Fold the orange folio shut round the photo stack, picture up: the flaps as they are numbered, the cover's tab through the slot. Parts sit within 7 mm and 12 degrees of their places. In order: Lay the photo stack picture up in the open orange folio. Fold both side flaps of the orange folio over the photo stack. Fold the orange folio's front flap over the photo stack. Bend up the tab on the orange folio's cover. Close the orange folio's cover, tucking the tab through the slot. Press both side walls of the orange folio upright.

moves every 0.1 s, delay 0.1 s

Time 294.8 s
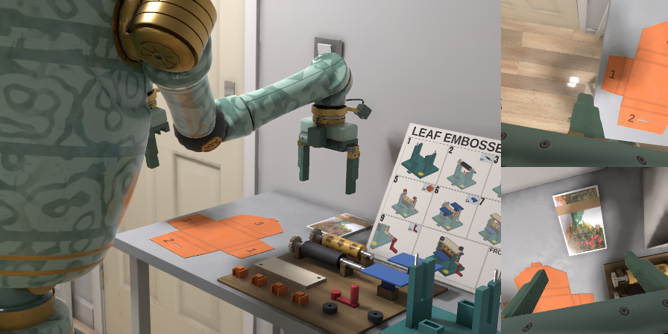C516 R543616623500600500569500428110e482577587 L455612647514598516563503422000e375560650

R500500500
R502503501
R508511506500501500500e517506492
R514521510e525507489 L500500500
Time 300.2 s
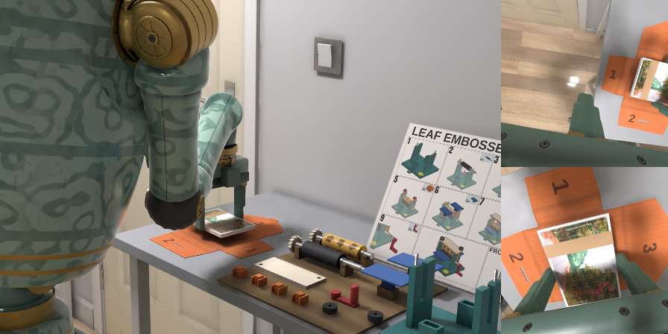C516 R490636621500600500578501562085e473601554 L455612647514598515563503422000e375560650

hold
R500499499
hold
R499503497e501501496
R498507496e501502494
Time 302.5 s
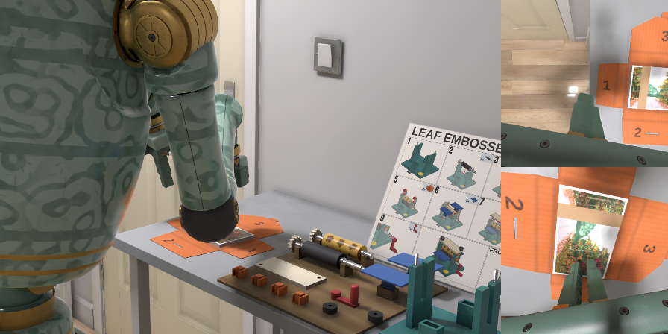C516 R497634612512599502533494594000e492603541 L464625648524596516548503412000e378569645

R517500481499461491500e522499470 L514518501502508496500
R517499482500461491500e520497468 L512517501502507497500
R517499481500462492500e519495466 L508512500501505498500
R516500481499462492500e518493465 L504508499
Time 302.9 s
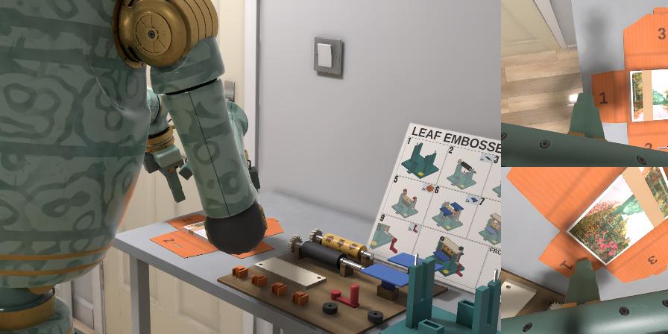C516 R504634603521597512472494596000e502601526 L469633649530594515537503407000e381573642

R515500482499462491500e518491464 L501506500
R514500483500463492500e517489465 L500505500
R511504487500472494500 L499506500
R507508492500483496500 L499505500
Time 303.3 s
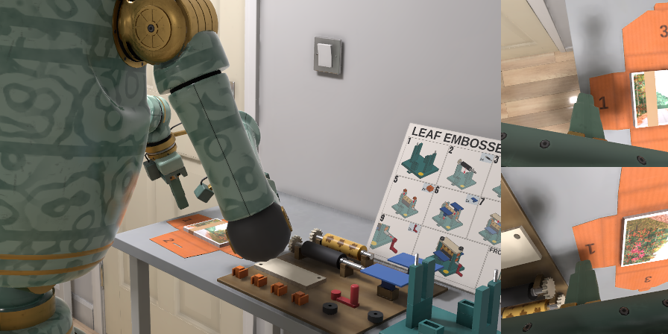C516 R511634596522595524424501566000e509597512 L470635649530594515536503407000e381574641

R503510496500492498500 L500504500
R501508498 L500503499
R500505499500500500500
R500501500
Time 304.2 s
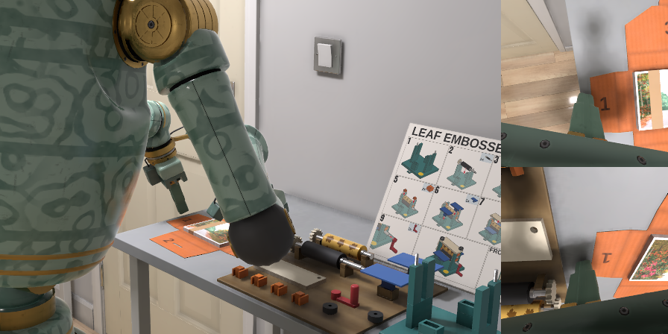C516 R512639594522594526418503557000e507597509 L470638649530594515536503407000e381575641

L499504499
R499502500
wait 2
L500501500
hold
L500502500
hold
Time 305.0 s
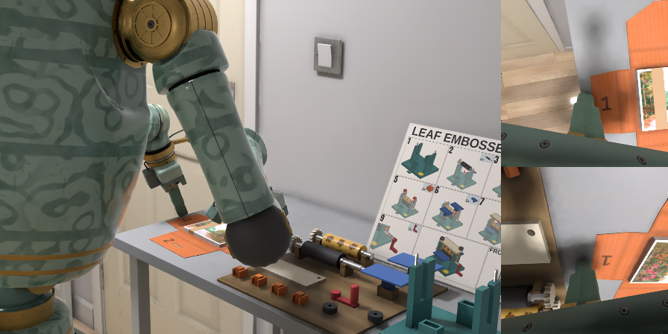C516 R512639594522594526418503557000e507598509 L470639649531594516536504407000e381575640

hold
R498501502 L503501498
R497499504 L505500496
R497499504 L505499496
R499498502 L503498498
R498496501 L502496497
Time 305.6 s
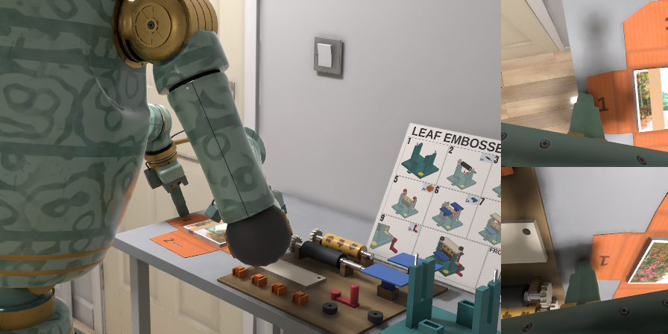C516 R512639595522594526418504557000e507598510 L471639648530594516536504407000e382575640

R498493502 L502493496
R497490503 L503489495
R495487505 L505487493
R492486509 L507487490
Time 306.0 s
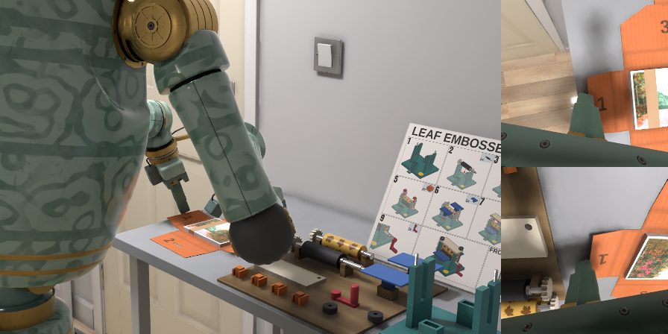C516 R511636596522594525418504557000e509597512 L471635648530594517536505407000e383574641

R491488511 L509488487
R490491512 L510491487
R490493513 L510493487
R494496508 L506496492
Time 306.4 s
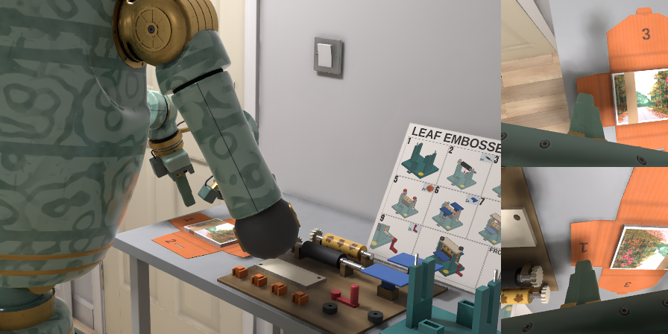C516 R507631601522594526418503557000e510598519 L475631642531594516536504407000e387573640

R498499502
hold
hold
R509501488 L492502510
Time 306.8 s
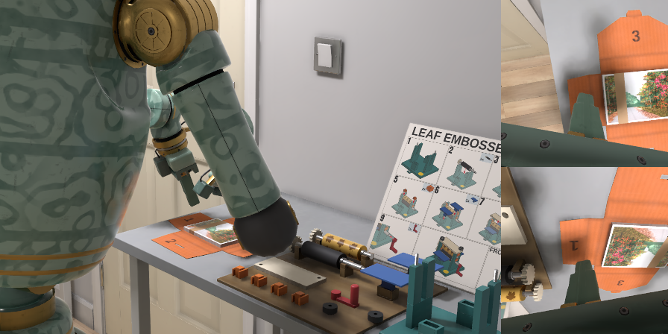C516 R506631602522594526418503557000e510598520 L476630641531594516536504407000e387573640

R518504477e506493472 L485505520
R518510477 L487510518
R513514483 L491514512
R507514491 L495514506
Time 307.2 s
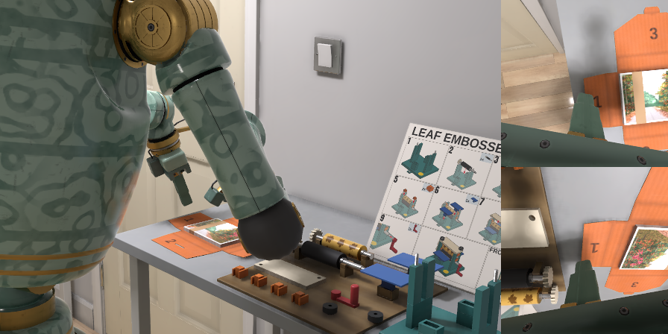C516 R513634594521594526418503557000e510596509 L472634648531594516536504407000e382574641

R502512498 L499512502
R500509500 L501508499
R499506501 L501505498
R497502503 L502502496
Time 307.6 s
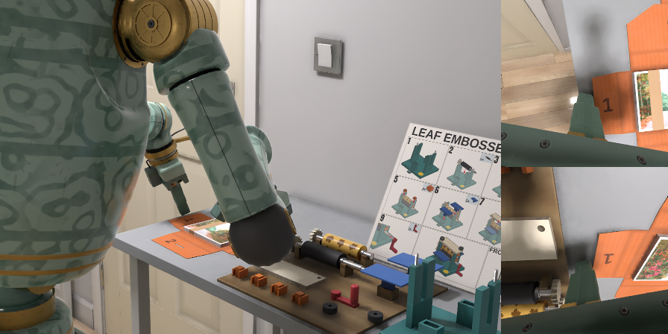C516 R514639593521594526418503557000e508597508 L471638649531594515536504407000e382575640

R495500505 L503500495
L503500496
L503500496499500499500
hold
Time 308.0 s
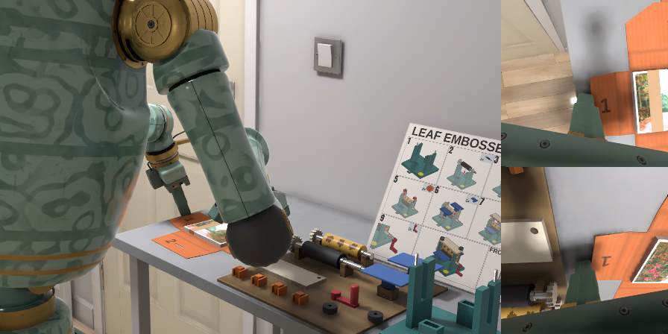C516 R513639594522594526418504557000e507597509 L471639648530594516536505407000e383576639

L502500496
hold
R498499502 L502499496
R498498502
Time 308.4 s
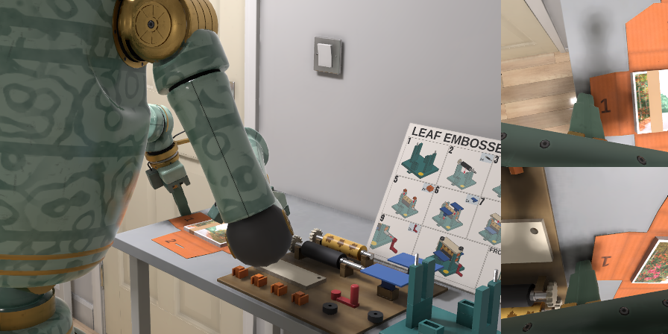C516 R513639594522594526418504557000e507597509 L472639648530594516536504407000e383576639

R497497503 L502497495
R497496503 L503496495
R497494503 L503495495
R497494503 L503494495
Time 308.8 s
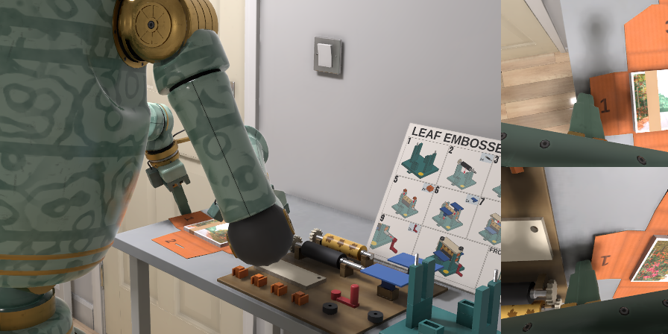C516 R513638594522594525418504557000e508597510 L472638648530594516536505407000e383575640

R497496502 L503496495
L502498496
hold
hold
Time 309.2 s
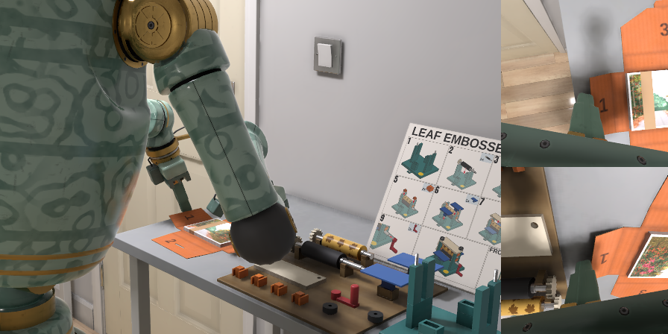C516 R513637595522594526418504557000e509597510 L472636647530594516537504407000e383575640

R496494504 L503495494
R494489507 L506489492
R492488509 L508488489
R491490511 L509490487
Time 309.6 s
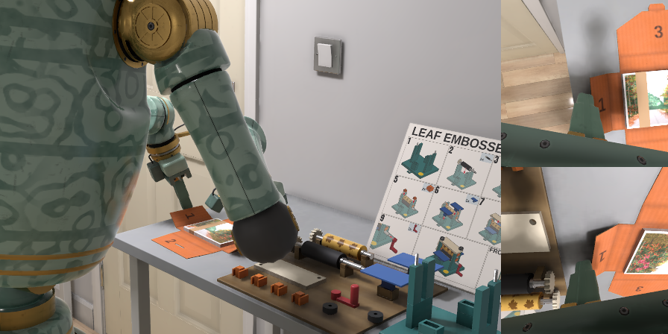C516 R511633596522594526418504557000e510597513 L473633646531594516536504407000e384574640

R490493513 L510493486
R490496513 L509496487
R494498508500499500500 L506498492
hold
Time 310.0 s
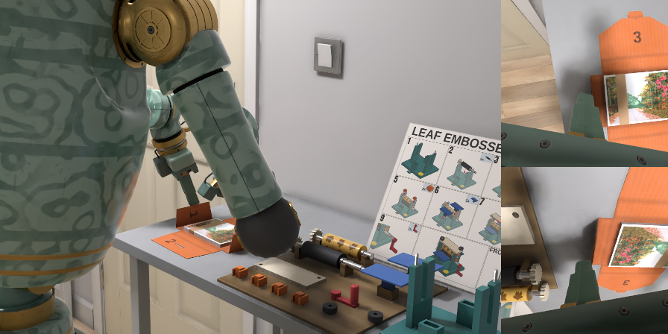C516 R507631601522594526418503557000e510598519 L477630640531594515536503407000e388574639

hold
R495505506503498504500 L504505494496502499500
R491510511506498508500 L508510489492502497500
R490514512506501508500e468512497 L509514487491499496500
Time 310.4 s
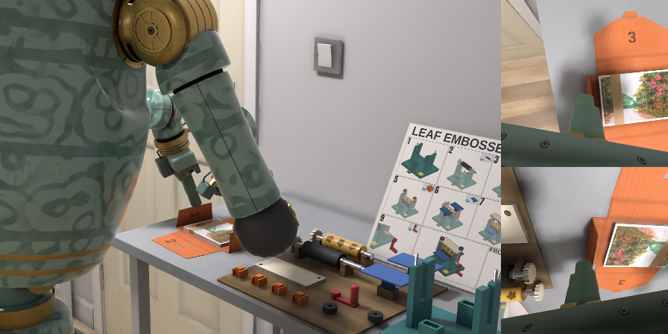C516 R506632603517594529416499555000e506599518 L479632639532594511534499406000e388575638

R492513510504506506500e468511501 L508513489492494497500
R498509501499510503500 L500509499497490502500
R506504492494513501500 L494504508501487506500
R509503489491514500500 L492503511503486509500e511494501
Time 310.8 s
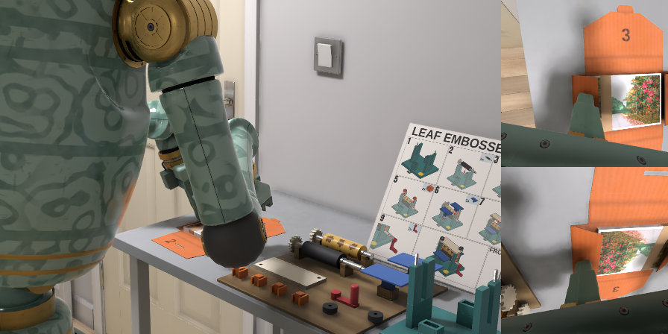C516 R504637605514595529423491564000e499602520 L480637637532595507545492411000e391577636

R508505489489513499500 L492505511504487510500
R507506492490510500500 L494506509503489509500
R505505495493508501500 L496505506501492507500
R501503499 L499502501500496504500
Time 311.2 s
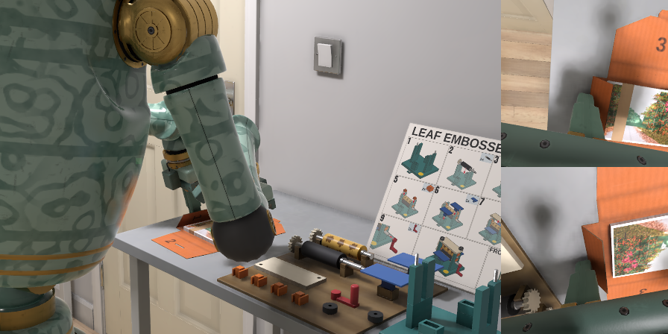C516 R508639601518598512436502577000e502601525 L477639641517597515561502421000e396575635

R497500503499501500500 L502500497
R497498503501500501500
R498496502504499503500 L501500498500500500500
R496493503508498506500
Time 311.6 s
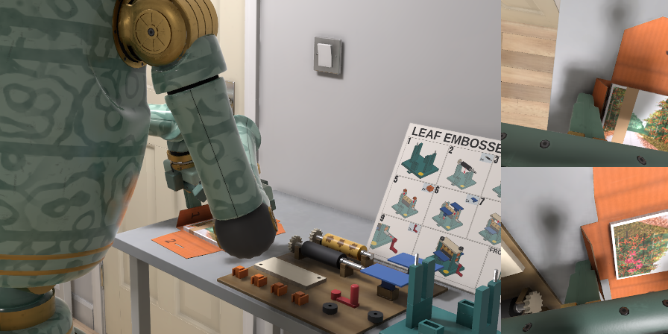C516 R507639602517598511438502578000e502602525 L477639641514598516563504422000e398575634

R495491506512497509500e480505487
R494492508511497508500e477506493 L501500498
R493495509507498505500e481505500 L500500498
R492499509503499501500
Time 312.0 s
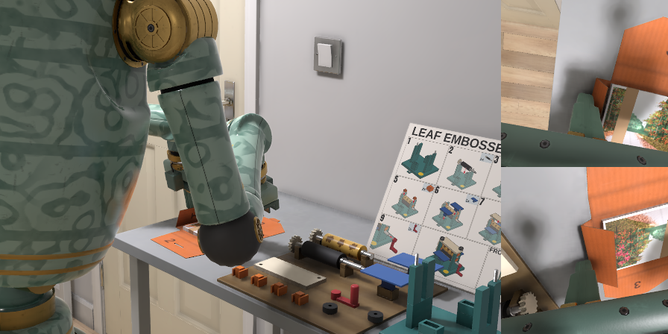C516 R506636604505597525436484575000e494604522 L477639641514598516563504422000e398575634

R493503507499500498500
R495506505496501497500
R496507504495501497500
hold
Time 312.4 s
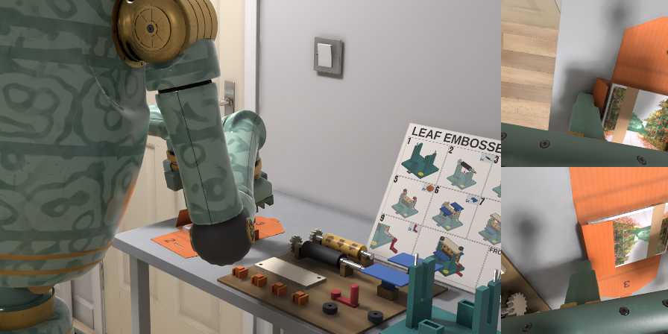C516 R503635607508597523436487576000e494604526 L477639641514598516563504422000e397575634

hold
R500500499499500500500
hold
hold
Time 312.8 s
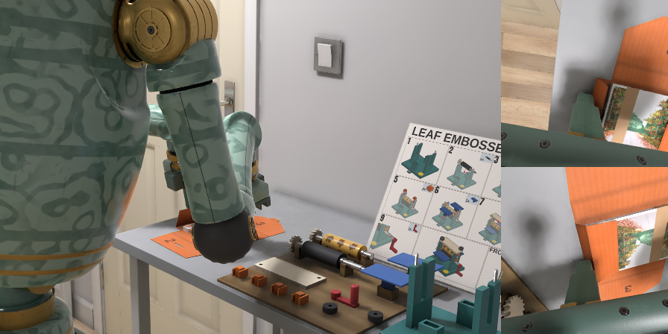C516 R503637607509597520436490577000e495604527 L477639641514598516563504422000e397575634

R502503496494501495500
R504506493489503492500
R503506496493502494500 L501500498
R500505500 L502500498
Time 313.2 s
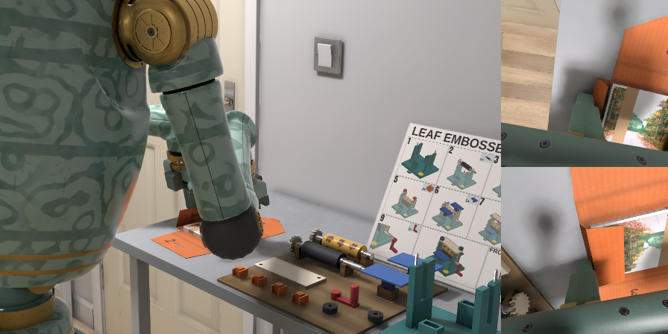C516 R504638605517598511438502578000e498602530 L477639641514598516563504422000e398575634

R499503501 L502498497499501499500
L502496497496501497500
L504493495491502493500
R499501500500500500500 L505492493488503490500
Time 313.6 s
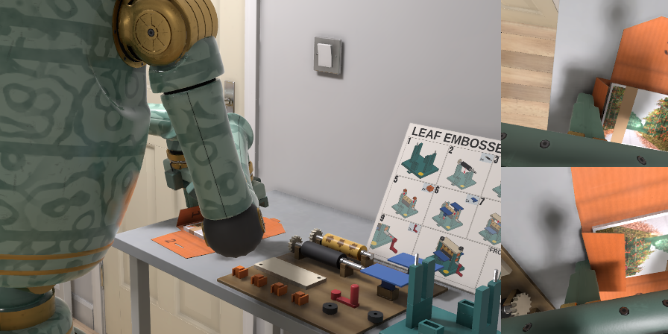C516 R504639605518598510438503578000e498603530 L478638640517598512562499421000e395575635

L507492491489503491500
R500501500 L508495489493502494500
R500501500500500501500 L508499489498501498500
L506502492502500501500
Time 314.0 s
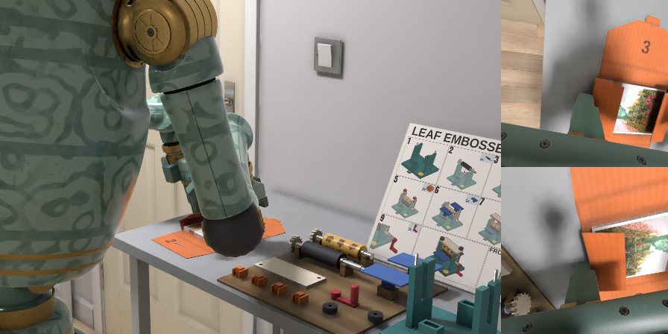C516 R505639605519598510438504579000e498603530 L480636637527596499558483421000e393576636

L504502495504499503500
R499499500 L502502496504499504500
L502502497
hold
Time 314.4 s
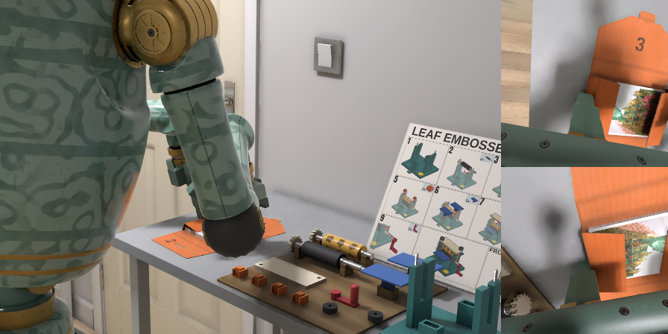C516 R504640605518598510438504579000e498603530 L482636635523597504559490420000e397576634

hold
R501492498502499502500 L497494504501499500500
R503484497505500504500 L493488506502500501500
R508482499507504506500 L486487502502507500500
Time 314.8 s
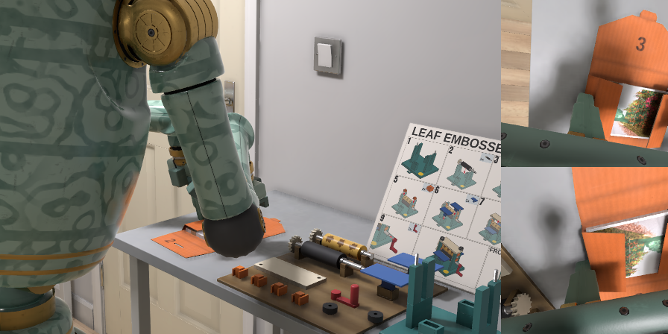C516 R505637605516598512438501578000e499602528 L481635636522597505560491421000e396575635

R514484503507511509500 L477490496502516499500
R522491509506522513500 L468496488501525498500
R529498516506531515500 L464500480500533497500
R528501524506535516500e476502536 L468501474500536496500
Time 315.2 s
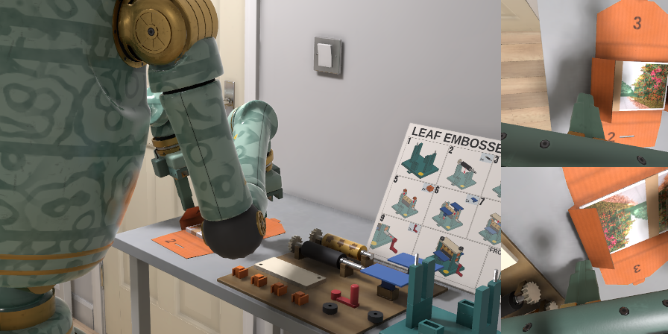C516 R513632608504598520460484590000e495603533 L470632632525597501534492406000e381575640

R523501531505536517500 L474502469500536496500
R514501543505536516500 L483502463499536496500
R507500553505536515500 L491501459499536496500
R503500557505535515500e480480556 L494502459500535496500
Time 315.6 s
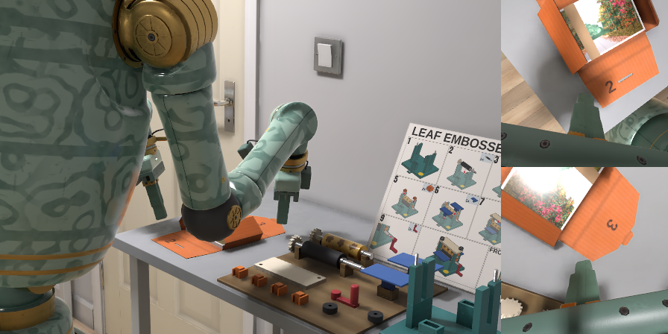C516 R521633624492595528519473595000e485600555 L461632618528595486479492403000e374577640

R501501554505532514500e488479546 L495503463500531497500
R500505539504522510500e493483530 L497507475499520498500
R500509522502513505500 L499510488499510499500
R500510509501506501500 L499511496
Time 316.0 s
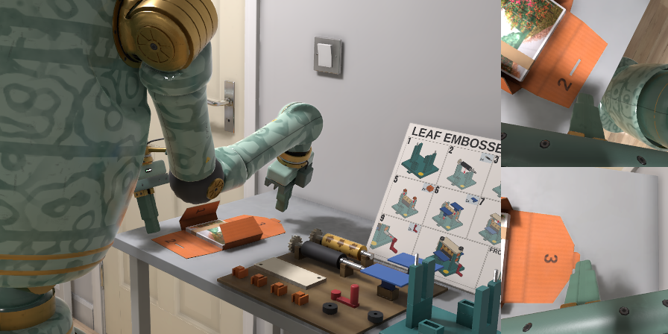C516 R521635644487592538559476577000e481592570 L459635605524594475444493418000e376579638

R499508503 L499509499
R500504500
R500501500500500500500
hold
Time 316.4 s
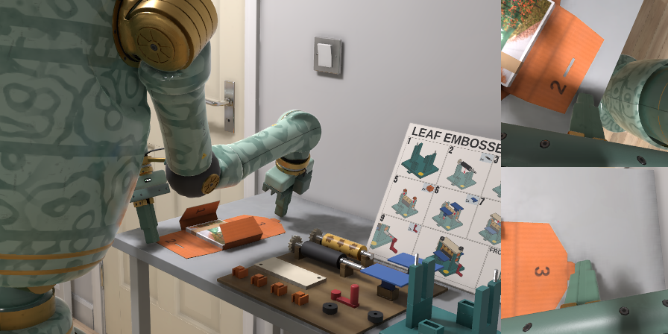C516 R521638645488591539561476575000e480592570 L459638604524594475442493419000e376580637

hold
L500500500
hold
R500499499
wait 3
R500502499 L501502501500501500500
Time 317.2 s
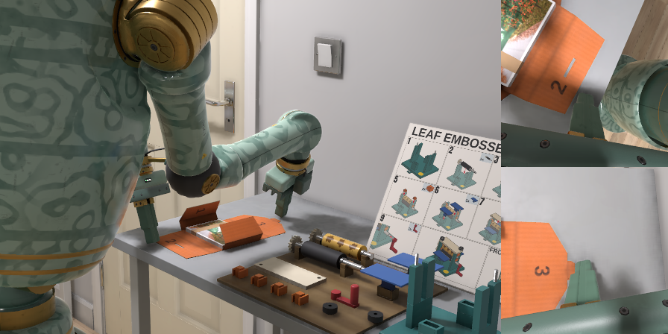C516 R521638645488591539561477575000e480592570 L459638604524594475442493419000e376580637

R499504497 L502504502
R499503498 L501503501
hold
hold
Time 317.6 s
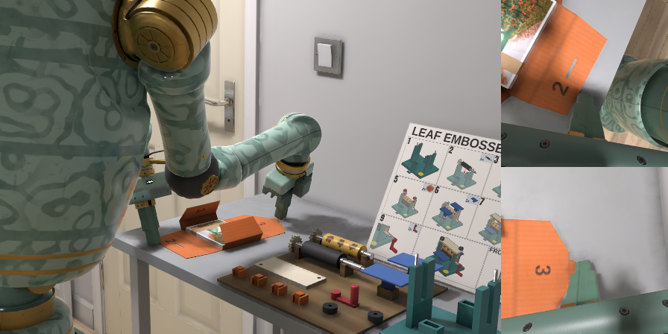C516 R521639645488591539561477575000e480592570 L460639605524594474442493419000e376580636

hold
R497500498 L503500502
R495500497 L505500503
R496499498 L504500502
L503500501501500499500
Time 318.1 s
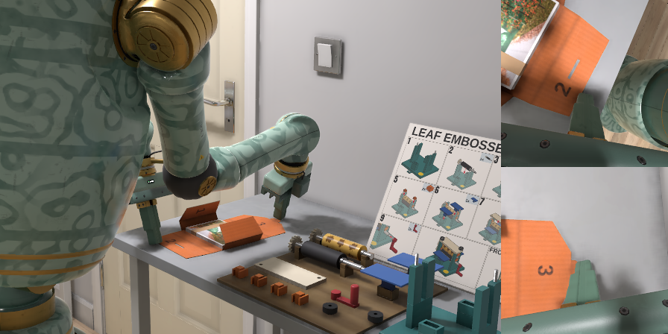C516 R520639644488591539561476575000e478593569 L460639605523594474442492419000e377580637

R497498500
R497497499
R496496498
R495497497
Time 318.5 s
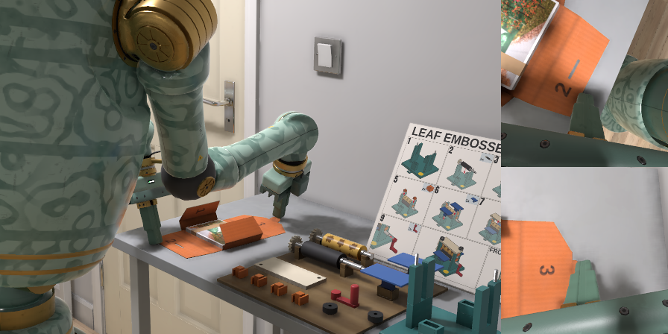C516 R520638644488591539561476575000e478593569 L460639605523594475442493419000e377580637

R495498497
R496499496
R496501496
R496503497
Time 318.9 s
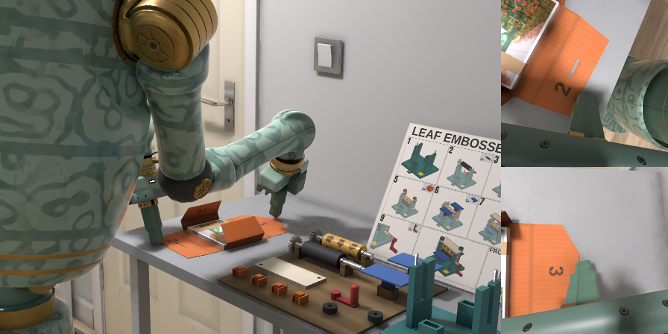C516 R518637642488591539561476575000e476594567 L461639606524594475442493419000e377580636

R497506498
R498509498
R499507499
hold
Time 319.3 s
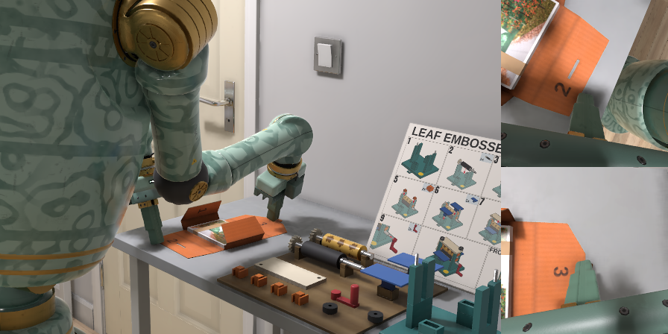C516 R517639642488591539561476575000e475594567 L461639606524594475442493419000e377580636

hold
L498493502
L498484505
L505475515
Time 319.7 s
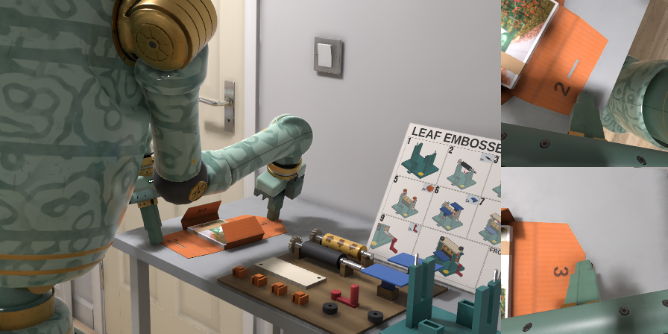C516 R517639642488591539561476575000e475594567 L460637606524594475442494419000e377579638

L513470525
L522473533
L528482536
L529493531
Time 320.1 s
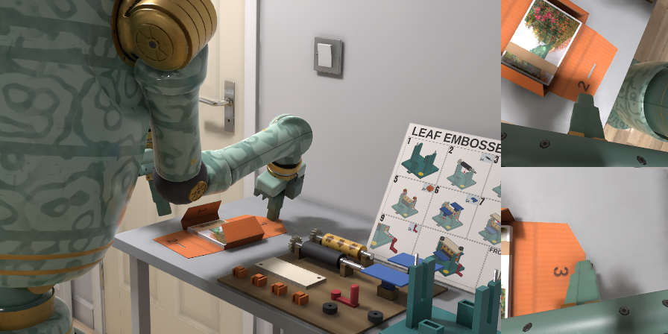C516 R517639642488591539561476575000e475594567 L467625618524594475442493419000e383570643

L526503522
L520511510
L514516499
L510519492
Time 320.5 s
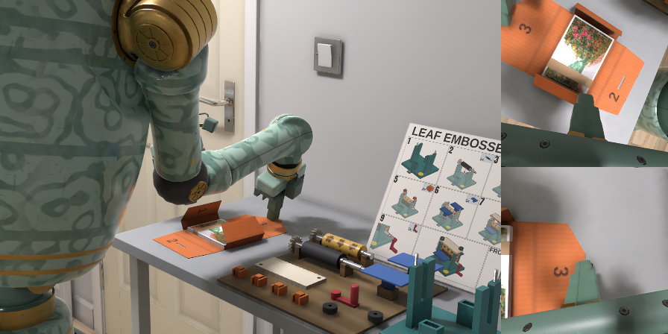C516 R517639642488591539561476575000e475594567 L477627626524594475442493419000e392571640

L507517491
L502504496
L495490499
L485482496
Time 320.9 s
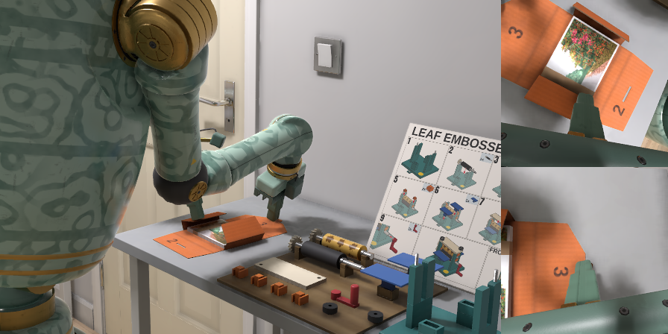C516 R517639642488591539561476575000e475594567 L479631623524594475442493419000e393572639

R499505499 L477482489
R501499499500501500500 L472493478
R505494501500502500500 L469507469
R511493506 L471519466
